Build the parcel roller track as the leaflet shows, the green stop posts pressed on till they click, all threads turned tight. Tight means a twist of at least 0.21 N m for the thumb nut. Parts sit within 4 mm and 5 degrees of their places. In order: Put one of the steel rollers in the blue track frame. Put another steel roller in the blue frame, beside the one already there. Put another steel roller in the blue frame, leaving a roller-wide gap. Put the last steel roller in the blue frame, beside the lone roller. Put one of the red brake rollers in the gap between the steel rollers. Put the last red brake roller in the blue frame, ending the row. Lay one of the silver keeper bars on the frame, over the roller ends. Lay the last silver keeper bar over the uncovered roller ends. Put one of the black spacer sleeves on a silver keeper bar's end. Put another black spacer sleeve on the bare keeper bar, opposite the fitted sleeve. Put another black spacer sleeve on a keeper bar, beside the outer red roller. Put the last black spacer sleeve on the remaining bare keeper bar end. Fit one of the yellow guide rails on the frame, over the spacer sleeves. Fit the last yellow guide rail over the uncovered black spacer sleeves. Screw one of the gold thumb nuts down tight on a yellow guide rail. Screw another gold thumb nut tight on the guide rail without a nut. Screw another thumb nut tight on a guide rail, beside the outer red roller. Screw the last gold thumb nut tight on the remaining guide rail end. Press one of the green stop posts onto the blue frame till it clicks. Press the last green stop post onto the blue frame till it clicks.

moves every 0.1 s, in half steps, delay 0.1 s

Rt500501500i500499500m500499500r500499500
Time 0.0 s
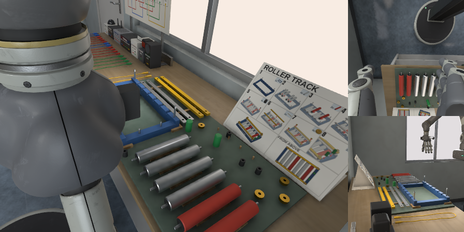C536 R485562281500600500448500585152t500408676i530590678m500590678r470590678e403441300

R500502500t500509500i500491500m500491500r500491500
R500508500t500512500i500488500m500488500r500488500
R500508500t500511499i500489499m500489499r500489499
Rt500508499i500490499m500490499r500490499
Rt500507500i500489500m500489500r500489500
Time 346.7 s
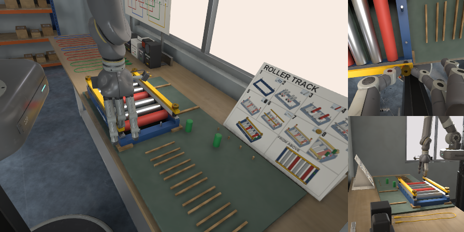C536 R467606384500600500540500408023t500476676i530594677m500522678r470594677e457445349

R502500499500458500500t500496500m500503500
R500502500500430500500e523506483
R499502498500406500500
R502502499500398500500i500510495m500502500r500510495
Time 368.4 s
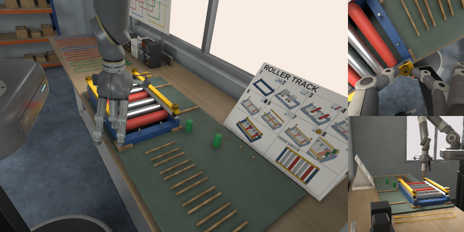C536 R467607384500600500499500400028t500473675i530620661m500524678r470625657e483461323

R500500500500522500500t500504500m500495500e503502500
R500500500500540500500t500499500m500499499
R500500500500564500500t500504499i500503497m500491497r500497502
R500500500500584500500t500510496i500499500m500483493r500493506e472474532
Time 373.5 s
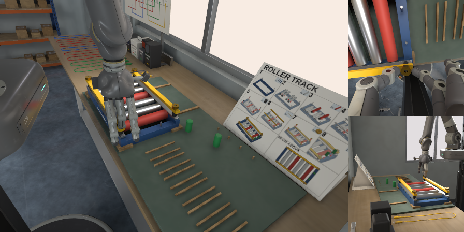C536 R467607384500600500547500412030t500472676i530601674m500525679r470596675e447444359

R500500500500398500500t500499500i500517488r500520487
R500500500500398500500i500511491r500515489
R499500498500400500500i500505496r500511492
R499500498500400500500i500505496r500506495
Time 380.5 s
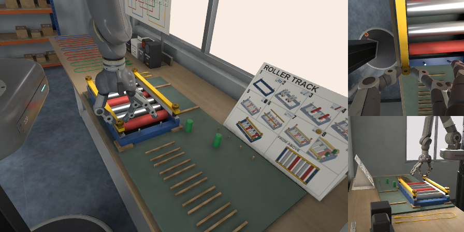C536 R467606385500600500589500545020t500477675i530612666m500521678r470613666e452444354

R500504497500496500500t500498500m500502500
R500504497500490500500t500496500m500503500
R500506500500462500500t500496500m500503500
R500508500500432500500
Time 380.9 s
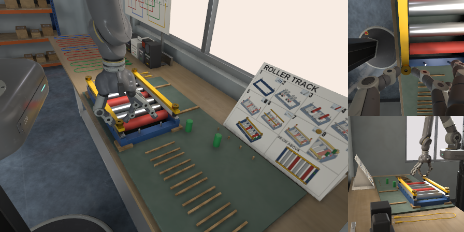C536 R467606384500600500587500549025t500475676i530612667m500523679r470612667e452444354

R500508500500416500500t500499500i500503498m500502500r500503498
R500506500500418500500i500508494r500507494
R500502500500450500500i500510493m500501499r500509493
R500500500500484500500t500499500i500509493r500508493
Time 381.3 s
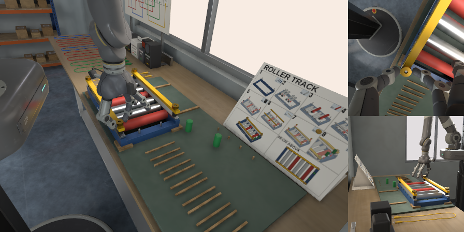C536 R467608384500600500546500589030t500472676i530615665m500526679r470615665e457446353

R500500500r500506495
hold
Ri500502498r500502498
hold
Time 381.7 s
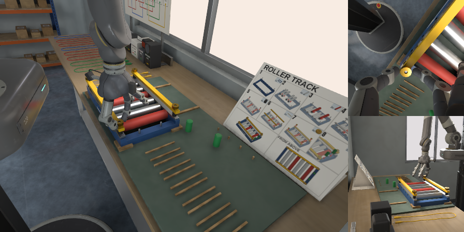C536 R467608384500600500540500592031t500472676i530624658m500526678r470624657e457446352

hold
R500502500r500501500
hold
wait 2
Rt500505500m500496500
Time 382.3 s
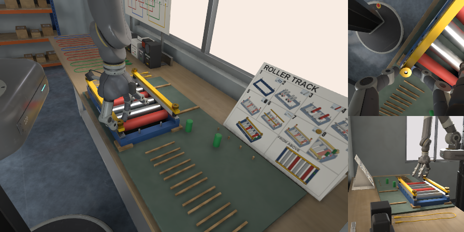C536 R467609384500600500540500592031t500472676i530625657m500526678r470625657e457446352

hold
Rm500496500
R500500500500502500500t500499500m500499500
R500500500500506500500t500508497i500497503m500488496r500498501
R500500500500510500500t500516494i500493506m500476490r500495504
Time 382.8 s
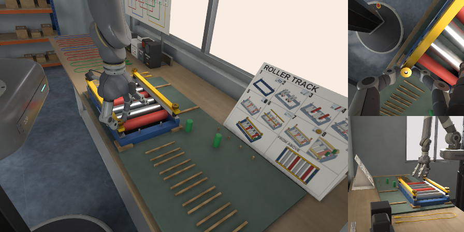C536 R467608384500600500540500591026t500475676i530625657m500524678r470625657e457446352

R500500500500526500500t500523491i500493506m500467485r500492507
R500498500500540500500i500492506r500493506
R500498500502546499500t500522491i500492506m500468485r500494504
R500498500502548499500i500492506r500495504
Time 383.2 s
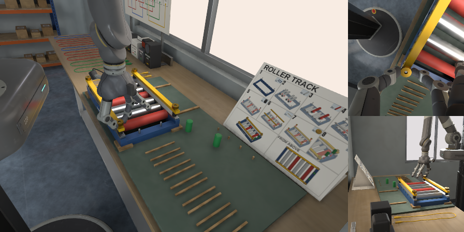C536 R468609384500600500557500582020t500477675i530617663m500521677r470615665e456446354

R500498500500548500500i500492505r500495503
R500500500500548500500i500492505r500494504
R500500500500548500500i500492505
R500498500500546500500i500492505r500495503
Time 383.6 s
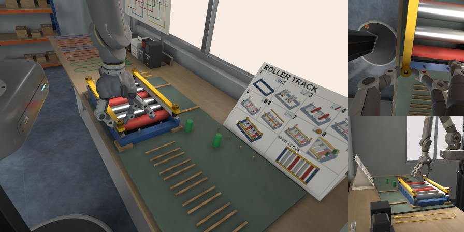C536 R468609384500600500583500556020t500477675i530607670m500520677r470608670e453446356

R500500500500536500500
R500500500500500500500
hold
Rr500498501
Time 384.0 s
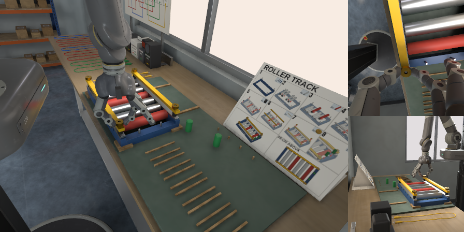C536 R467609384500600500592500540020t500477675i530600675m500520677r470603673e452445357

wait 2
Rt500520492m500470487r500498501
R500500500500502500500t500510497m500485495r500499500
R500500500500504500500t500499500m500499500r500501500
Rt500498500m500501500
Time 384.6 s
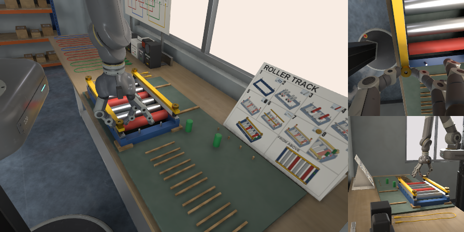C536 R467609384500600500591500541020t500477675i530599675m500520677r470600674e452445357

Rt500497500m500502500
Rt500497500m500503500r500499500
Rt500495500i500508495m500506500r500507495
Rt500495500i500514491m500506500r500509494
Ri500515490r500514491
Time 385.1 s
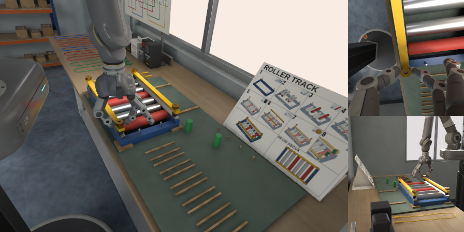C536 R467609384500600500592500540029t500472676i530601674m500525678r470603673e452445357

R500496500t500499500i500515489m500501500r500513490
R500484500i500512491r500510492
R500472506i500509493r500508493
R499468530500498500500r500510492
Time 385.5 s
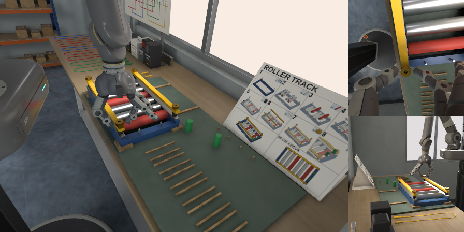C536 R467608384500600500592500540036t500469676i530618663m500529678r470617664e451444356

R498474557500496500500
R496482588498488501500r500503497
R496488606498480501500i500500499r500501499
R495494615500476500500
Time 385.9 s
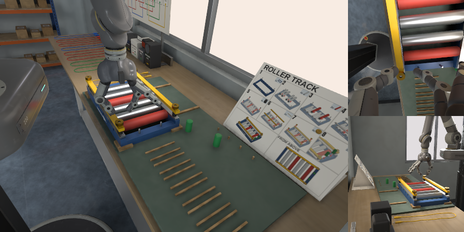C536 R467601396500600500590500544036t500469676i530624657m500528678r470625657e448443356

R495496615500474500500i500501498
R495496615500472500500i500503497
R496498616503472500500i500503497
R493498616503472500500
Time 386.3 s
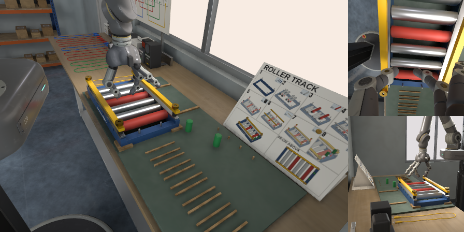C536 R466600422500600499579500561036t500469676i530620661m500528678r470625657e451450368

R493496616502474499500i500503497
R495496615502474499500i500503497
R495498615502472499500i500506494
R495498615500474500500
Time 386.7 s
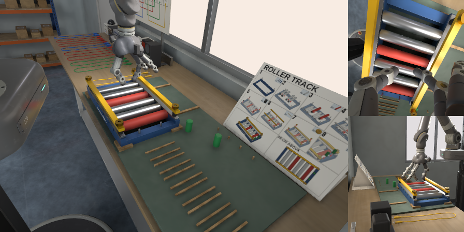C536 R465599448500600499565500576036t500469676i530618663m500528678r470625657e454459380

R496496616501474502500
R496498616503474500500
R495498612503476497500
R493500597502482499500
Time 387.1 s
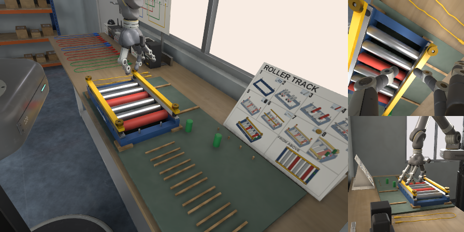C536 R464599473499600499548501588036t500469676i530619662m500528678r470625657e455473393

R495504580502490499500
R499510551
R501510526
R501506510503500500500
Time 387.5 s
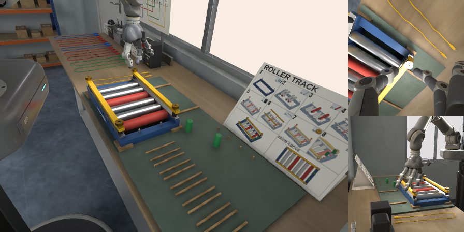C536 R463600491500600499540501592036t500469676i530619662m500528678r470625657e452487404

hold
hold
hold
R500508497
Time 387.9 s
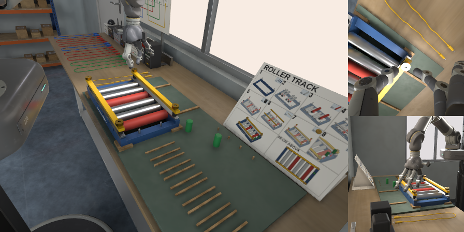C536 R463601492500600500540500592036t500469676i530619662m500528678r470625657e452488405

R500520497502500499500t500504499i500505496m500494499r500498502e510508499
R502526499t500502500i500506495m500498500r500500501
R500526500t500506499i500504496m500492498r500498502
R500522500t500500501i500503497m500501501r500500499
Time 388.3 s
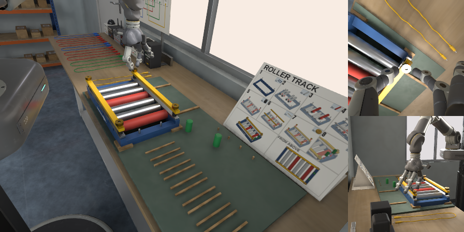C536 R463605492500600500540500592031t500471675i530622660m500525677r470624657e453490405

R500518500t500504499i500500499m500494499r500499501
Rt500498501i500502499m500503502r500503497
Rm500503501
R499500498
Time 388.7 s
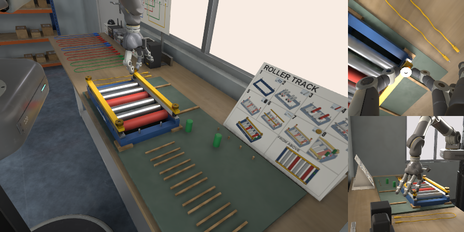C536 R463608492500600500540500592026t500474675i530623658m500523677r470622660e453492406

Rt500499500
Rt500504500m500495500r500503497
Rt500505500
Rt500505500m500494500r500503497
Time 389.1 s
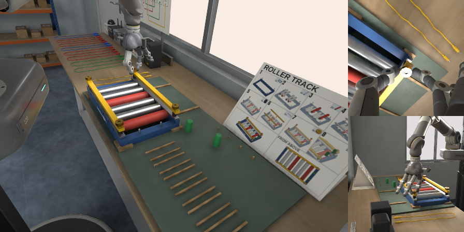C536 R463609492500600500540500592030t500472676i530625657m500525678r470622660e453492406

R500500500500502500500t500505500m500499500
Rt500504498i500499501m500492497r500503497
R500500500500504500500t500512495i500494505m500480492r500500499
R500500500500510500500t500520491i500493506m500468485r500497503
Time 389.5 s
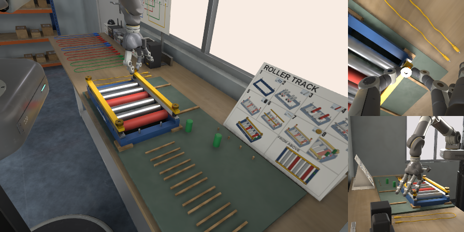C536 R463609492500600500541500591023t500476676i530625657m500522679r470621660e453492406

R500498500500526500500t500522491i500492506m500466484r500494505
R500498500500540500500i500492506m500466484r500494505
R500498500500546500500i500492506r500493505
R502498499500548500500i500492505m500467484r500494504
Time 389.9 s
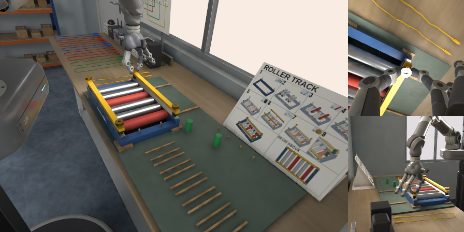C536 R463609492500600500557500582019t500478675i530616664m500520678r470615666e452492406

R499498498501550502500i500492505r500496503
R502498499500548500500i500492505r500495503
R500500500500498500500i500492505
R502500496i500492505r500498501
